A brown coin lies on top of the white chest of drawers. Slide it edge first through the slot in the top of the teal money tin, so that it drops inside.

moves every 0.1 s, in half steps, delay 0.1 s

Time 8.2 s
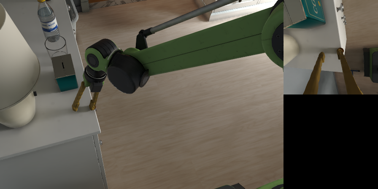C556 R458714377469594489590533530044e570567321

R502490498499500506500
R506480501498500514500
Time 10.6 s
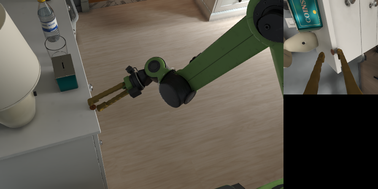C556 R467715380416547472544588515043e573576343

R500498498500500500460
hold
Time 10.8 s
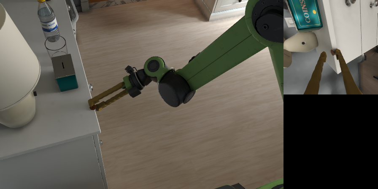C556 R467715381416547472544588515028e573576343

hold
hold
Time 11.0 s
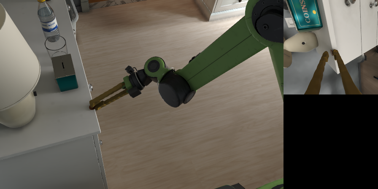C556 R467716381416547472544588515012e573576343

hold
hold
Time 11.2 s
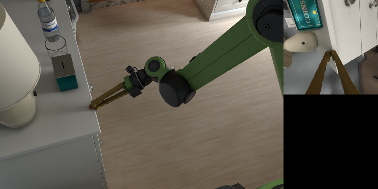C556 R467715381416547472544588515001e573576343

hold
hold
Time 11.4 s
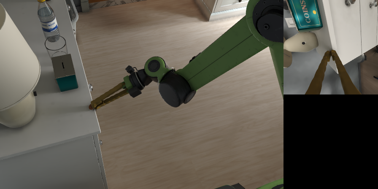C556 R467715381416547472544588515001e573576343

hold
R500492498
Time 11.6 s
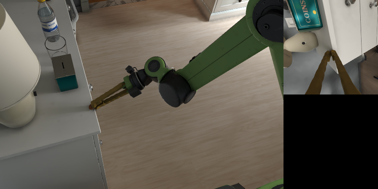C556 R467715381416547472544588515001e573576343

R502486498
R502476498
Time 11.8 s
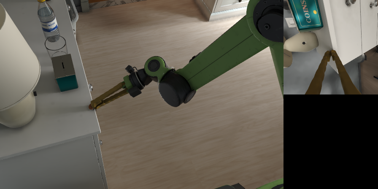C556 R467714381416547472544588515001e573576343

R502472500
R502480498
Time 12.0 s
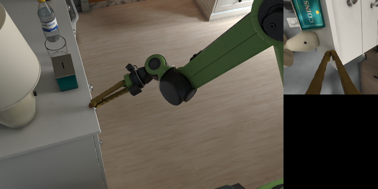C556 R467712381416547472544588515001e574574342

hold
hold
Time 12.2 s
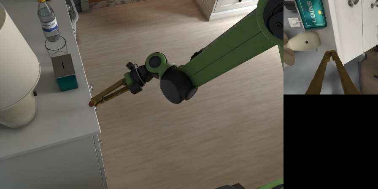C556 R468710381416547472544588515001e576573340

hold
hold
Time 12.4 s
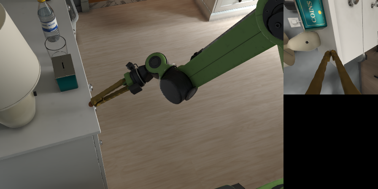C556 R467710381416547472544588515001e576573340

R498476502504500490500
R495452505507502481500
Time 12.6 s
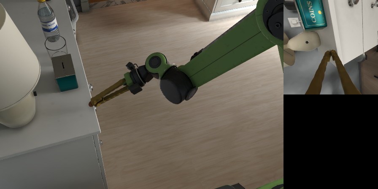C556 R467710381417547472545588515001e576573340

R488436510512502474500
R476434520515504470500
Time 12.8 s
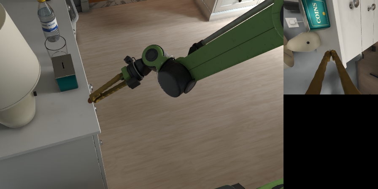C556 R467704382421556474553583518001e579568335

R469438527516504466500
R467444529516504466500
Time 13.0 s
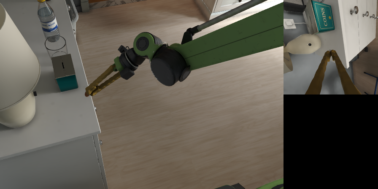C556 R464697385429567478563574522001e583563327

R462454534515504468500
R459460538515502468500
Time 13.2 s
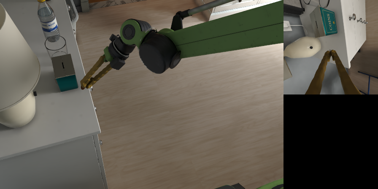C556 R460691388438577483573564525001e585560322

R457466540516502466500
R457472540516502466500
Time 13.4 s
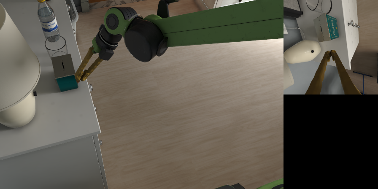C556 R455687392449585487580553528001e583560321

R457478538516502466500
R457484538514504466500
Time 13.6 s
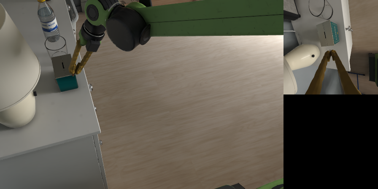C556 R451684397460592492587540530001e579562321

R460490536514504466500
R464496535515502468500
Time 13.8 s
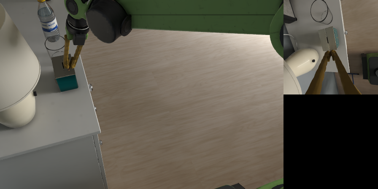C556 R446683401473596497591527531001e573566323

R471502530515502470500
R476508520512502474500
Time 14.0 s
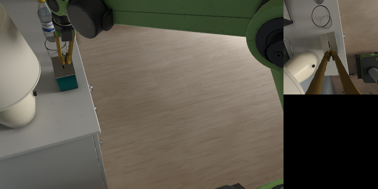C556 R442683405485599503594514531001e566571325

R484514514507500481500
R490518509504500488500
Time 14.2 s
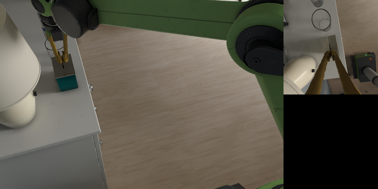C556 R440684407494600507595503531001e560576327

R495512503503500496500
hold
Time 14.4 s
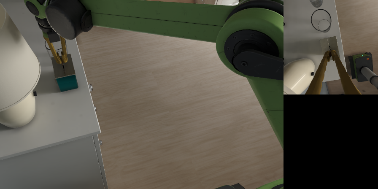C556 R439686408498600507595500531001e556579328

hold
hold
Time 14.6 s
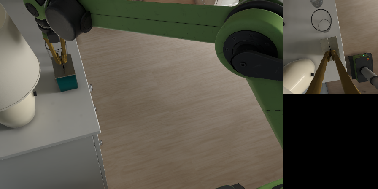C556 R439687408498600508595500531001e556579328

hold
R500502502
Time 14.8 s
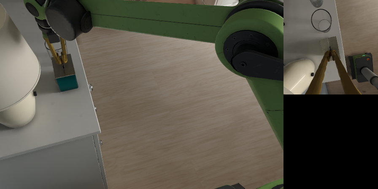C556 R439687408497600508595500531001e556579328

R499508506
R499508506
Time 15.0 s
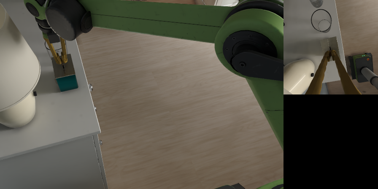C556 R439687409497600508595500531001e556579328

R500506502
R500504498
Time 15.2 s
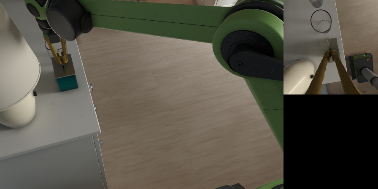C556 R439688410497600508595500531001e555580329

R500502498
hold
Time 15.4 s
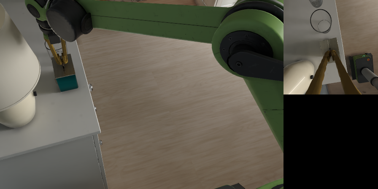C556 R439689410497600508595500531001e555580329

hold
hold
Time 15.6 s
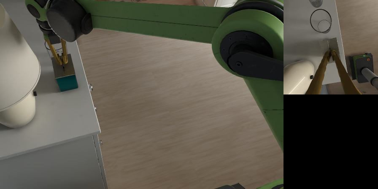C556 R439689410497600508595500531001e555580329

hold
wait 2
R498498498
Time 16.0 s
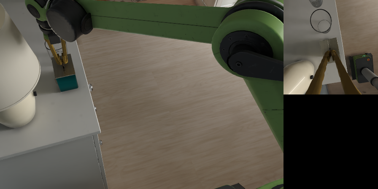C556 R439689410497600508595500531001e555580329

hold
R500498498
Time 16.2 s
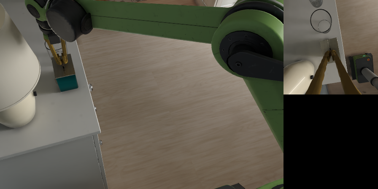C556 R439689410497600508595500531001e555580329

hold
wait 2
R500500498
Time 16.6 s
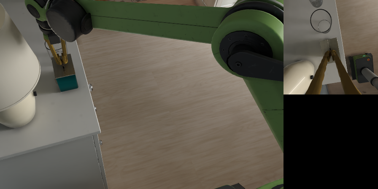C556 R439689410497600508595500531001e555580329

R500502498
R500502498
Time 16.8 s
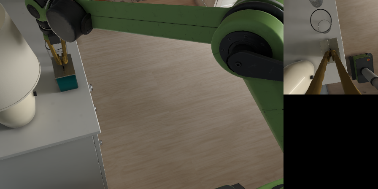C556 R439690410497600508595500531001e555580329

R500502498
R500506498
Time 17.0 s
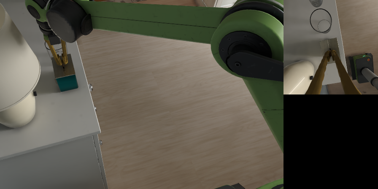C556 R439690410497600508595500531001e555581329

R500508498
R500508498
